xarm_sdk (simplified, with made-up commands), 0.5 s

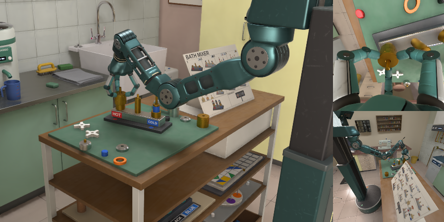R 658 41 111, 3 0 -100, -89 45 -2, 40, tips 0 -29 137, 24 14 136, -24 14 136. Base. Camera -417 900 568, 65 -68 -35, -71 -70 4
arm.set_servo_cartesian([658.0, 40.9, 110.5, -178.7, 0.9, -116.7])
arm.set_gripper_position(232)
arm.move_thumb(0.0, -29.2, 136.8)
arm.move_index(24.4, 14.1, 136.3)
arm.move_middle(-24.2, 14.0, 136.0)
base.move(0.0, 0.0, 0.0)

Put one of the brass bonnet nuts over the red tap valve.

arm.set_servo_cartesian([658.4, 41.0, 103.3, -178.7, 0.9, -116.7])
arm.set_gripper_position(147)
arm.move_thumb(0.0, -22.3, 132.8)
arm.move_index(16.6, 7.2, 131.4)
arm.move_middle(-16.0, 7.9, 131.2)
